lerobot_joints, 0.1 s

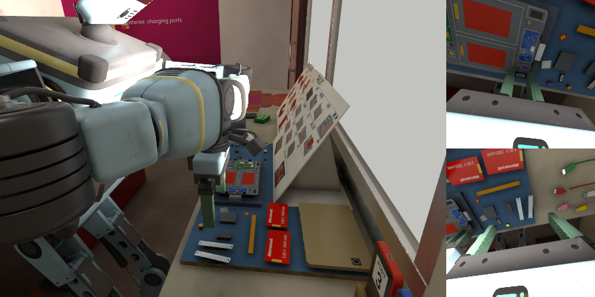R joints 124 48 -98 126 -84 86 -102, 389 -186 133, 0 0 -100, -1 -100 0, 110. L joints 107 16 -94 116 -98 87 -80, 357 9 54, 0 0 -100, 0 -100 0, 24. Torso joints 436. Base. Camera 491 -656 460, -16 90 -40, 99 15 -4
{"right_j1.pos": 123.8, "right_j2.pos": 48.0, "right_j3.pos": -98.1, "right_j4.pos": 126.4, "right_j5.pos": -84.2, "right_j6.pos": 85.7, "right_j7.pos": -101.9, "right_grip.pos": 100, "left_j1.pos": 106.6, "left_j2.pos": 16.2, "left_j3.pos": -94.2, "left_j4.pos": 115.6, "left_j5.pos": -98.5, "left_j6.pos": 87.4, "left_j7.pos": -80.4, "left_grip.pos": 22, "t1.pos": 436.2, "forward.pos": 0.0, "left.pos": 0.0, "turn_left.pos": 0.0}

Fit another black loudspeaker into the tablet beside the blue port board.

{"right_j1.pos": 123.7, "right_j2.pos": 48.0, "right_j3.pos": -98.1, "right_j4.pos": 126.2, "right_j5.pos": -84.2, "right_j6.pos": 85.7, "right_j7.pos": -102.0, "right_grip.pos": 100, "left_j1.pos": 105.7, "left_j2.pos": 16.1, "left_j3.pos": -95.0, "left_j4.pos": 115.0, "left_j5.pos": -99.6, "left_j6.pos": 86.7, "left_j7.pos": -80.8, "left_grip.pos": 14, "t1.pos": 436.0, "forward.pos": -0.1, "left.pos": -0.2, "turn_left.pos": 0.0}
